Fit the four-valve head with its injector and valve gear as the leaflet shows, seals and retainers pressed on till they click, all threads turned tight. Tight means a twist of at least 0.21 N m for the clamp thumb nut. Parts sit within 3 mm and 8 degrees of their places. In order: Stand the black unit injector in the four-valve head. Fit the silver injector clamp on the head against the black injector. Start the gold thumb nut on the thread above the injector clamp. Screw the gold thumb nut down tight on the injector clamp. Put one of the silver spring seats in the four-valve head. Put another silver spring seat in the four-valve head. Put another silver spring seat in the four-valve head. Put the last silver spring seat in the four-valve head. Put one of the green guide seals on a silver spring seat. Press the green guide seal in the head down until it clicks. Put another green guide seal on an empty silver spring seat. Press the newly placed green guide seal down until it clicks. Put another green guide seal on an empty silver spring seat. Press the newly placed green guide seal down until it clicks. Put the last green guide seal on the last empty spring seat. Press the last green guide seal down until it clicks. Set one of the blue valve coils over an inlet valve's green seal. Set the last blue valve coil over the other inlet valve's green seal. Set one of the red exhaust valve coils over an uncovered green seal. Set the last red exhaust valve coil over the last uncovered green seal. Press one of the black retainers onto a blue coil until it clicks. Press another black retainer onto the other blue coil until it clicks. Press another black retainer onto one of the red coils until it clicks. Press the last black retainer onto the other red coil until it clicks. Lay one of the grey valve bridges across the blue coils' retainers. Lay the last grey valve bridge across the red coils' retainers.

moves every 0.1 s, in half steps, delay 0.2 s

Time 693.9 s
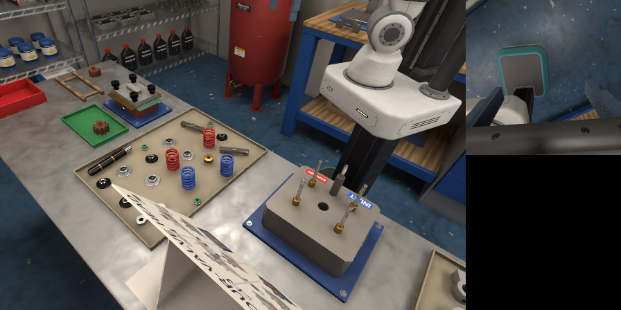C543 R542563484500600500459500591110e620461462

hold
B503500504
B510500514
B520501530
B531501548
R498500496 B539501563
B545502577
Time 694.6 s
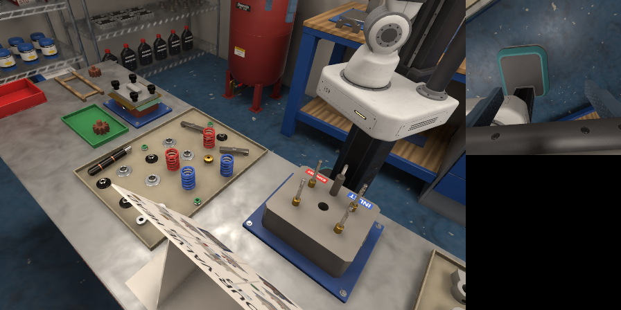C543 R534563476500600500455501589110e614461457

R498500496 B549503588
B551504595
B549504595
B545505593
B539507582
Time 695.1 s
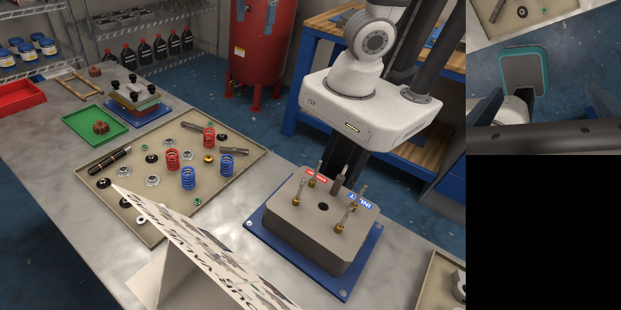C543 R513563442500600500437500577110e595461441

B531508566
B521509545
R502500505 B510511518
hold
R502498504
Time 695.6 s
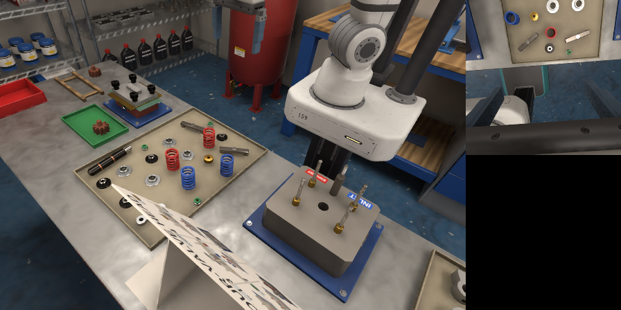C543 R504563415501600500423500564110e584461431

hold
hold
hold
hold
R493506499498500501460 B500500500
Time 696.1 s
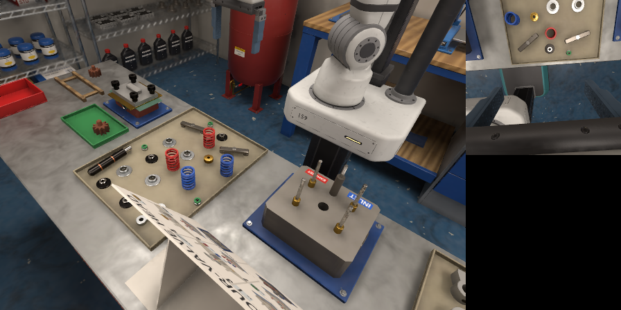C543 R504563416501600500423500564110e584461431

R480514494497500503460
R462528488495498504460
R446540482492498506460
R428556477489498509460
R413566473488498512460
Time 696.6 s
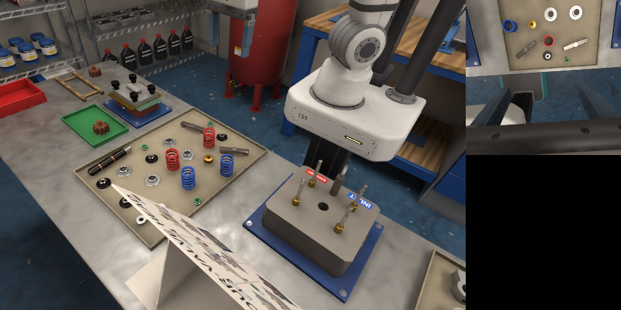C543 R497569414498600496422501563080e576461429

R406574470486498513461
R401574470486498513500
R401574470486498513500
R401574470484498514500
R401576470484498514500
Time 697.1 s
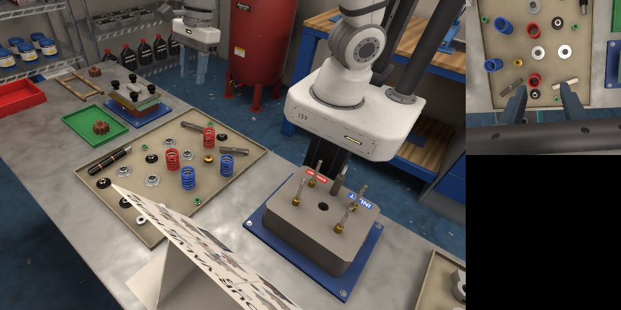C543 R473587406488598484421501562035e548468425

R401574470484498514500
R403574469484498514500
R403572469484498514500
R404572471486498513500
R406568472486496513500
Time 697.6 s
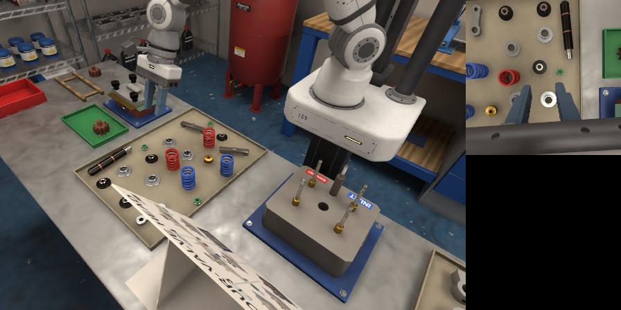C543 R447607398478593470420501560032e520483423

R419558475487498510500
R436546478489498509500
R456530485492498508500
R474518490495500504500
R487506495
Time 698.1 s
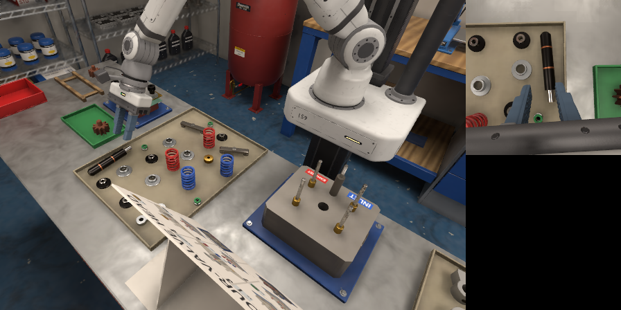C543 R428622392472587461419500558032e504500422

hold
R500500500
hold
hold
R499506498
R497516497498498501500
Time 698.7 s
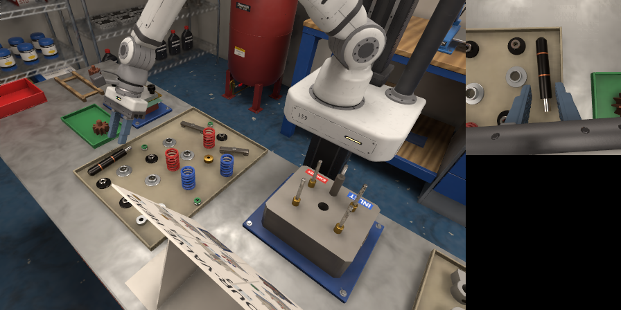C543 R426623391471587460419500559032e503501422

R496534495
R495548498
R497550497
R497544499
R500532500
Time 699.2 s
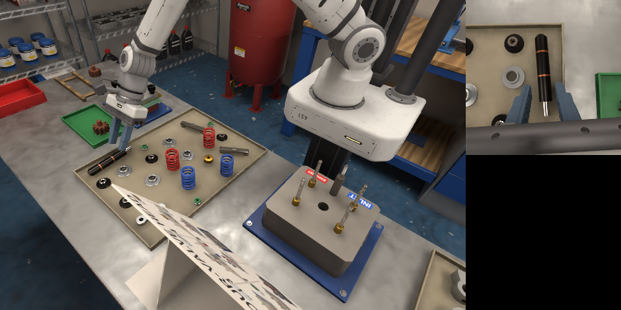C543 R425631390471586459418500558032e498508421

R503522501
R500510500
hold
hold
hold
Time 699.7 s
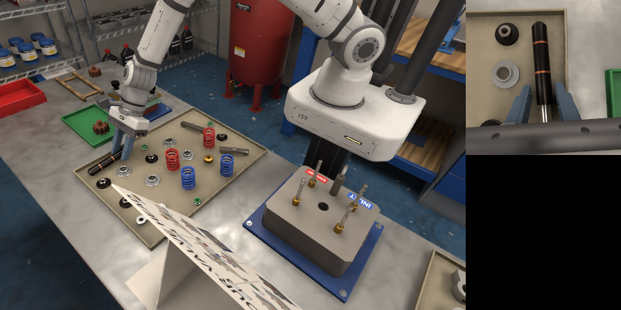C543 R425637390471586459419500558032e496511421

R502500499500500500468
hold
hold
hold
hold
hold
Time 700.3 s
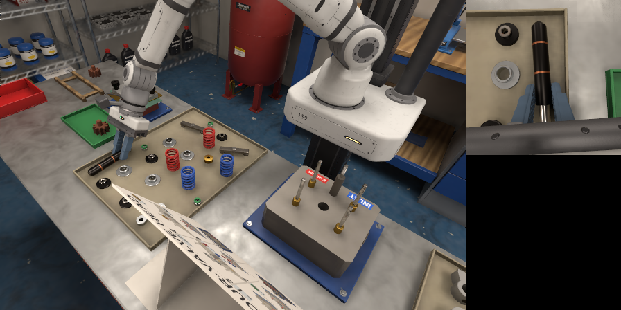C543 R425637390471586459419500558021e496511421

R501492502
R501482502
R502460499
R506438499
R532428499506492495500
R570432499518476487500
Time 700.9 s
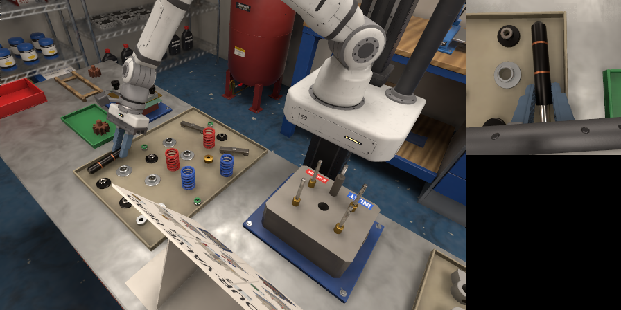C543 R426632390471587459419500558021e500506421

R603442500531464482500
R621448501538460483500
R628450502541458484500
R631450503542458486500
R627450500543458489500
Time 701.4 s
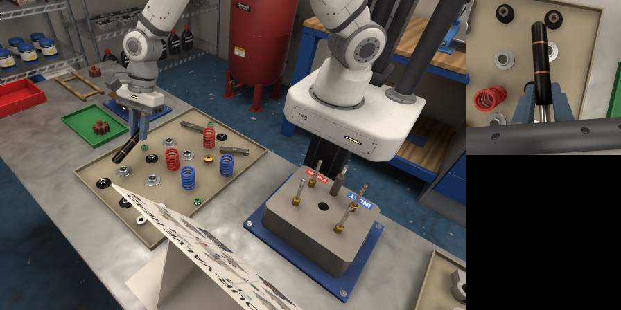C543 R449616390491597477406499535021e516488416

R625450495545458493500
R623450487546458495500
R620450479545458497500
R618450469542460501500
R613452458537464505500
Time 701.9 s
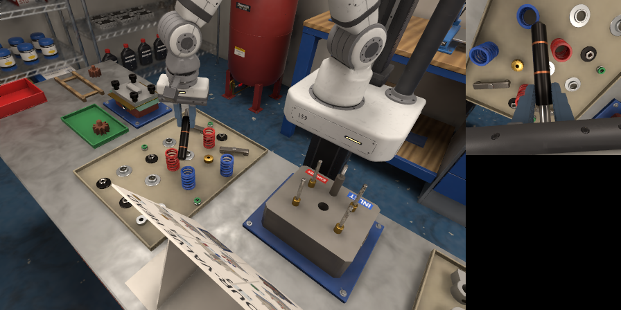C543 R481604389499599516400500497021e538475406

R610454447534466507500
R604458438532468508500
R601458431530470508500
R598460426531470510500
R597460424529470511500
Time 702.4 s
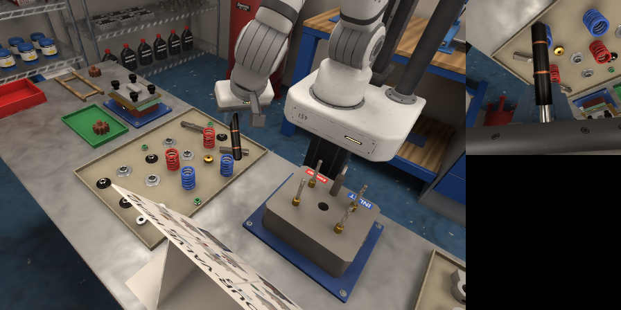C543 R510592377483588545406499466021e559470397

R595460423528470514500
R595458423527470516500
R594458421528470518500
R594462421526470519500
R592466422526470519500
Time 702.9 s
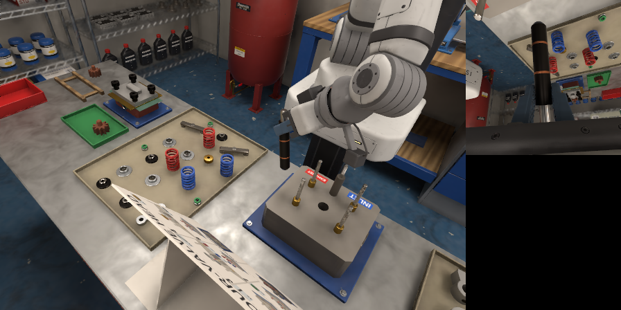C543 R534581357458570557419499441021e574473384

R582486433522474519500
R562520448515480515500
R538550468510488509500
R518570486
R505566496
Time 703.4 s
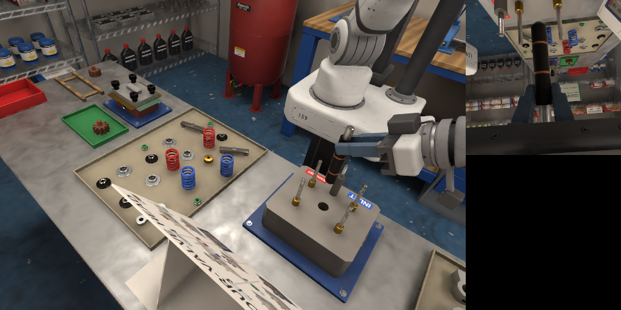C543 R554579340435551556435499424021e588482369

R502548499
R501526502
R501510502
hold
hold
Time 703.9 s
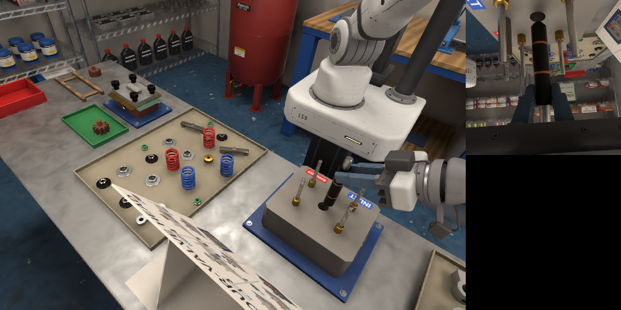C543 R555592339434550556435500424021e589488362

hold
R497498503
R494500507
R494504507
R497510503
R500516500
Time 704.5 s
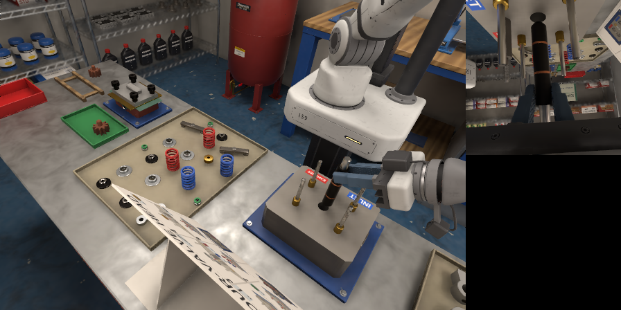C543 R555592340434550556435500424021e588488362

R500518500
R500516500
R500514500
R500508500
hold
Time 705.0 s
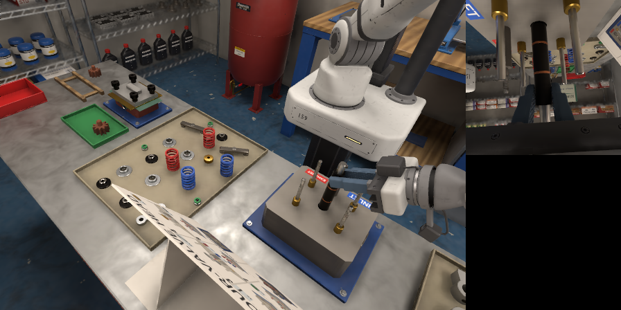C543 R554596340434550556435500424021e588491360

hold
R501506502
R501516502
R500530500
R500540500
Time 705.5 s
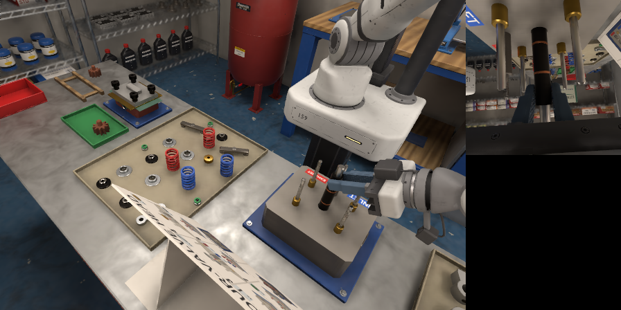C543 R554599340434550556435500424021e589492358

R500538500
R500530500
R502520499
R502514499
R500508500
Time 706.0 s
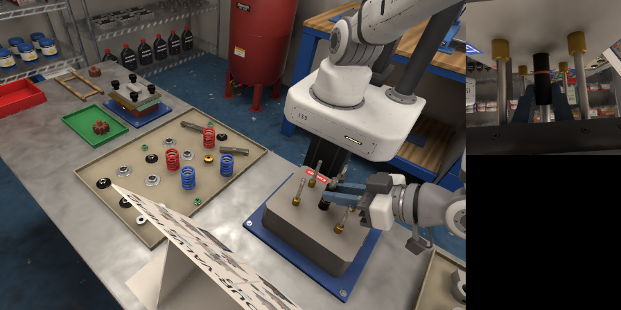C543 R554608340434550556435500424021e589498353

hold
hold
R501498502
R501498502502500499510
R498498501502500499506
hold
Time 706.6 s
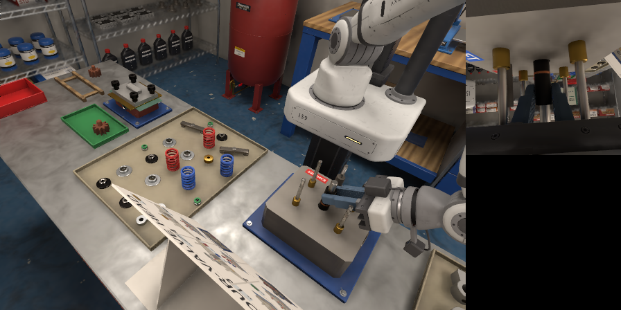C543 R554608340434550556435501424024e589498353

R500500500
hold
hold
hold
hold
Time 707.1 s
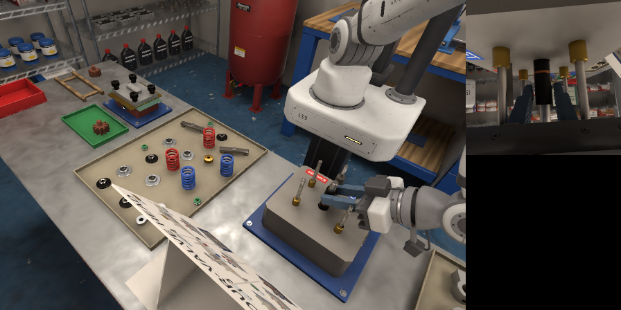C543 R554608340434550557435501424027e589498353

R500488500
R500474500
R500450500
R498432501497502499504
R482432504494508496500
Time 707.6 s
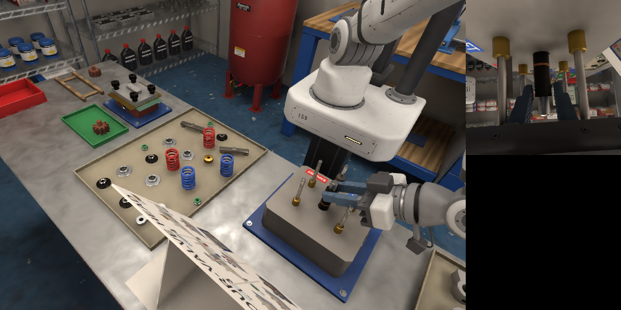C543 R554603340434550556435501424027e589495356

R461444506492520492500
R432466509485536487500
R407484508477548482500
R390490510470556481500
R385492507466560482500
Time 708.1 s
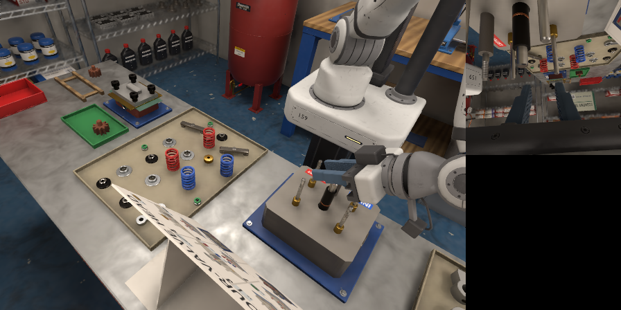C543 R541591342454563563419500442031e575485366

R384500506464562488500
R385510503463562490500
R384522501463562495500
R384532501462560499500
R386544500465556505500
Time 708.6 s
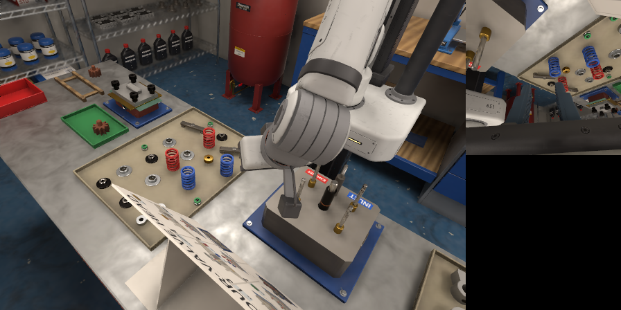C543 R511592343498586552400500495031e549485375

R388554500466552507500
R390566499469550509500
R392572498471550513500
R395572496472550515500
R399568499472548517500
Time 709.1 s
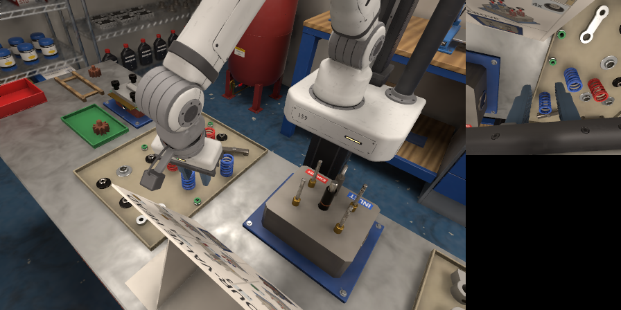C543 R481607342511597521410500543031e528494380

R410560501477542517500
R428548500483534516500
R453534497490522511500
R472520497494514507500
R488510499497506503500
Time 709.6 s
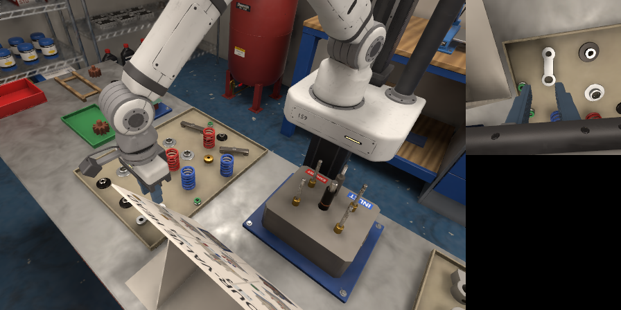C543 R460622342502600501430501571031e516503383

hold
R500500500
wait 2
R502508499
R503518501
R503538503
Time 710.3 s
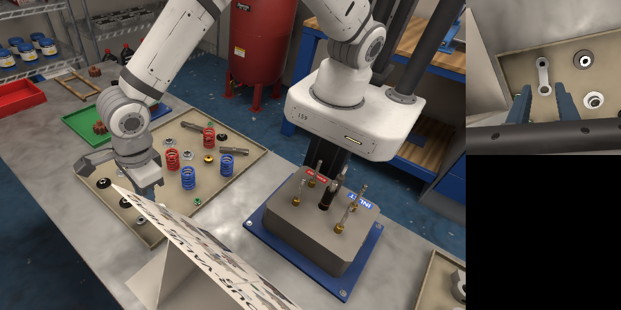C543 R458623342501600500432501573031e515505383

R503550503
R503554501
R500546500
R500534500
R500522500
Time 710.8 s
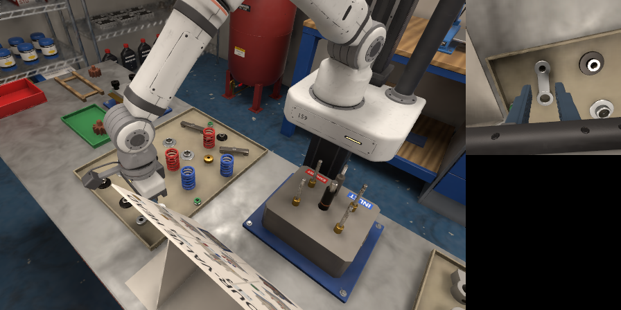C543 R458634342501600500432501573031e512511380

R501512502
hold
hold
R500498500
hold
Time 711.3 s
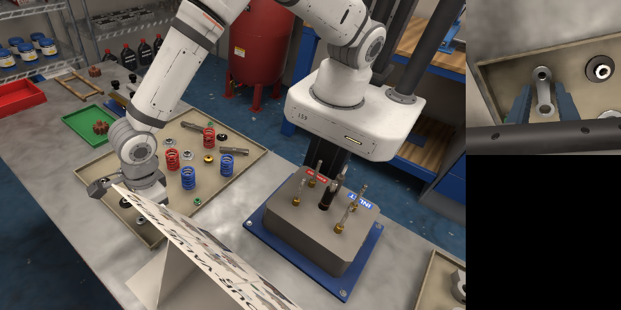C543 R458638342501600500432501573031e511513380

hold
R500500500499500503469
hold
R500498500500500500500
hold
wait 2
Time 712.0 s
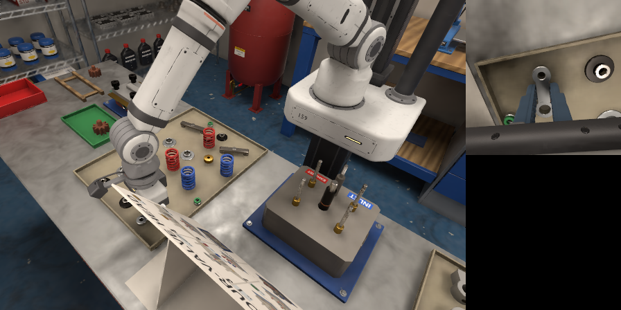C543 R458638342500600500432500573017e511513380

R502494499
R500482500
R501462502
R503438501
R513418501500492500500
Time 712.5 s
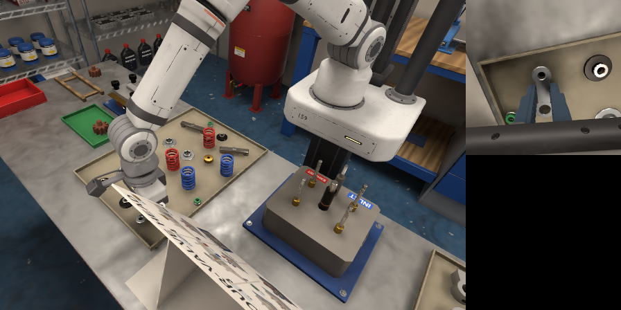C543 R458635342500600500432500573017e512511381

R529404500500478500500
R553402501502454499500
R577410501502426499500
R595420501502408499500
R604426502500402500500
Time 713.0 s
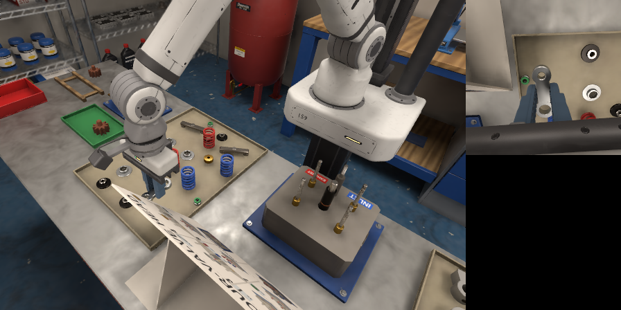C543 R469611342500600500412500548017e525493386

R606428501500402500500
R607430500502402499500
R610438501502402499500
R612448500502402499500
R610458501502402499500
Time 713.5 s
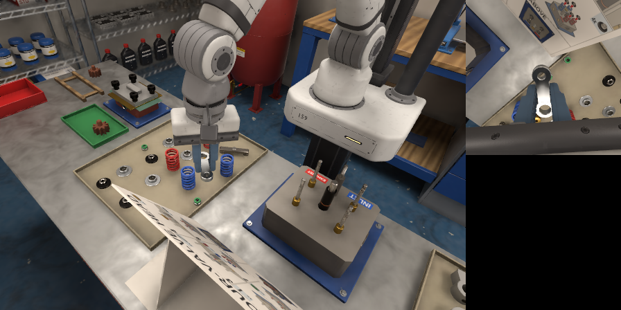C543 R497593343499600500408499461017e547475394

R605470499502402499500
R601482501499402498500
R601490501499402498500
R603498500502402499500
R605504499502402499500
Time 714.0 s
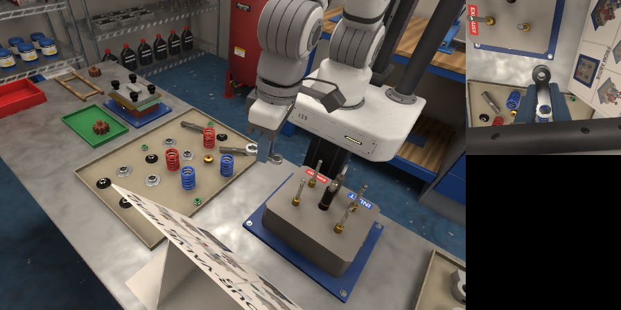C543 R524586344500600500473499404017e564467402

R606510501500402500500
R606510501500402500500
R597512501500408500500
R582516498499420498500
R557520501501444497500
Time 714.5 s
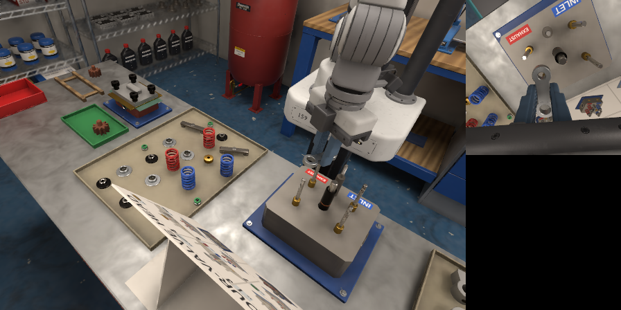C543 R551588344499600500557501418017e574464406

R529520500500474500500
R511516500500494500500
R502508499
hold
hold
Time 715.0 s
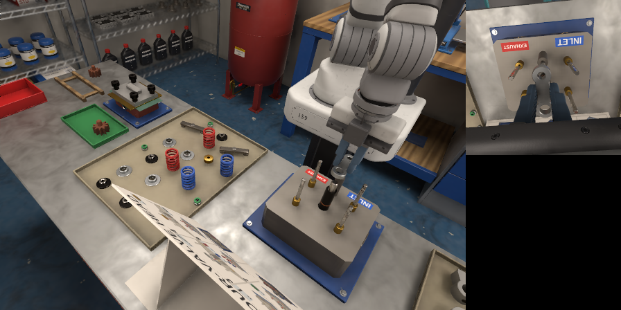C543 R559593344499600500576500435017e576465404

hold
R500502500
R503506501503500497500
R503510503
R503510501501498497500
R500510500
R500512500
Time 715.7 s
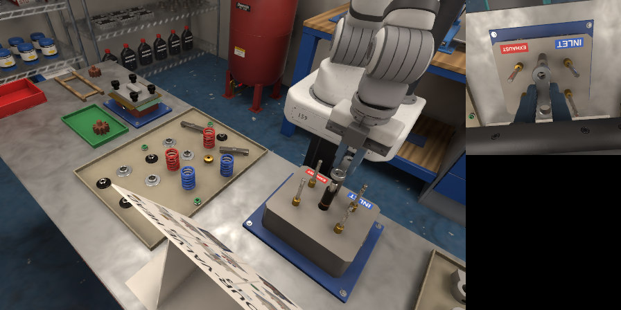C543 R560594344501600501576500435017e575465402

R500512500
R500510500
R500510500
R500510500
R500512500
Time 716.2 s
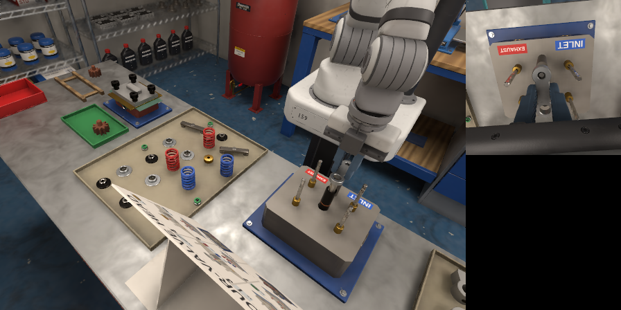C543 R560597344501600501576500435017e574466399

R500512500
R500510500
R500510500
R501510502
R500510500
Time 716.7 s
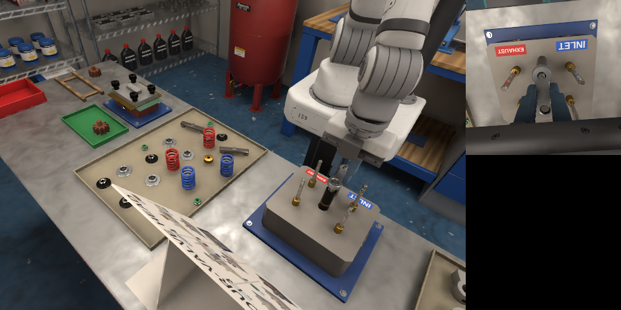C543 R560600344501600501576500435017e573467397

R500510500
R500510500
R500510500
R500508500
hold
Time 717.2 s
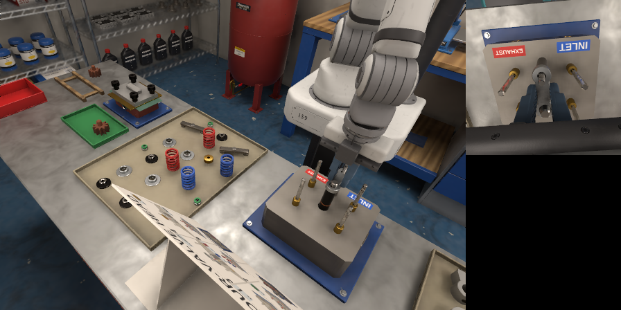C543 R560604344501600501576500435017e573468394

R500500500
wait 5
R500500500500500500512
hold
hold
hold
hold
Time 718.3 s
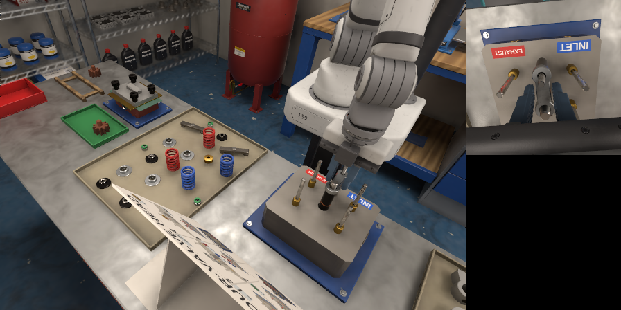C543 R560604344501600501576500435029e573469394

hold
R500488500
R500476500
R499454503
R494442505500502500512
R478450514500510500500
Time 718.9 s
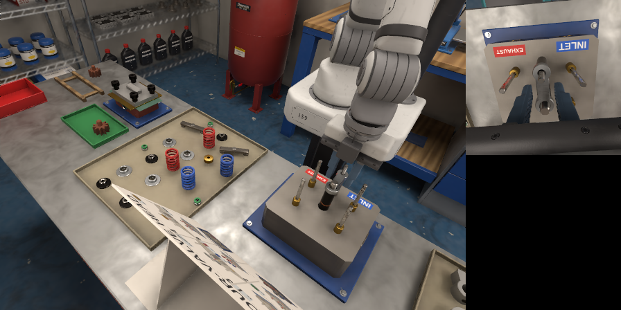C543 R560597344501600501576500435029e574467398

R459470527500518500500
R434500545502528499500
R416522557500536500500
R404534565501542502500
R400538566501544502500
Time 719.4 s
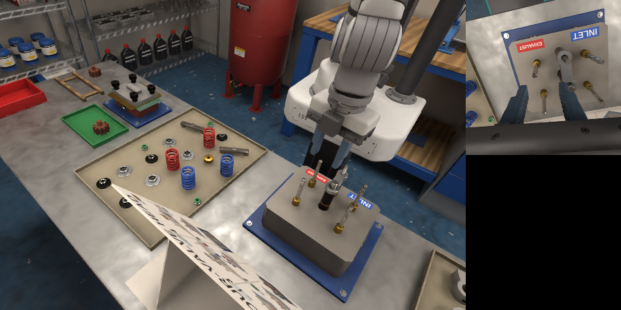C543 R547594353502600501562499422041e571465407

R399538567501544502500
R399538569501542502500
R399538569501542502500
R399538567501544502500
R399538567501544502500
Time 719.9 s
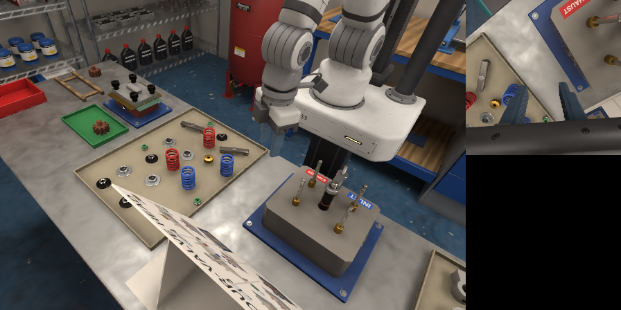C543 R521604370502600500528499404041e556468406

R399538567502542504500
R402538566502542504500
R411540561501540502500
R433546545501530502500
R459548527501516502500
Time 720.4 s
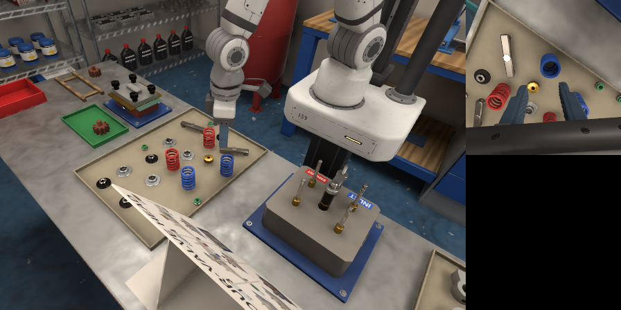C543 R495614387501600500489500401041e537475408

R481540511501506502500
R494528505501502502500
R498516501
hold
hold
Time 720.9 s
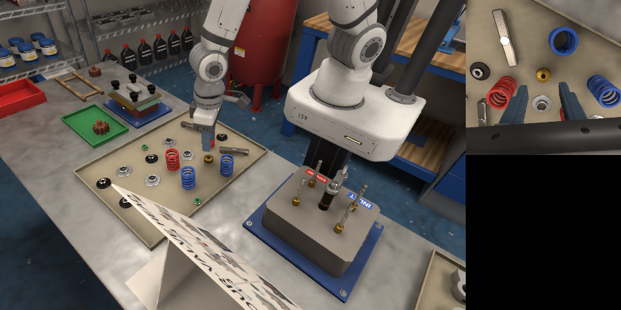C543 R489623391500600500482500402041e527481407

hold
R500508500
R500518500
R500536500
R501548502
R501552502
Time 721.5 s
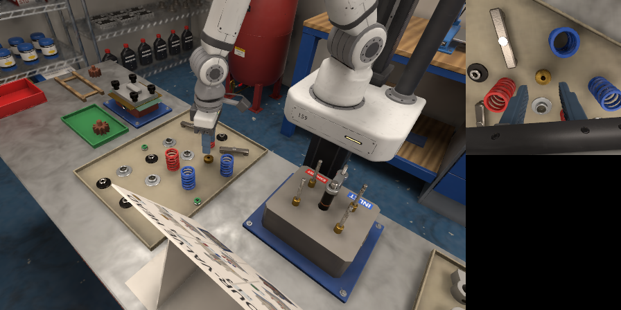C543 R489625391500600500482500402041e524484406

R500544500
R500532500
R500522500
R500512500
hold
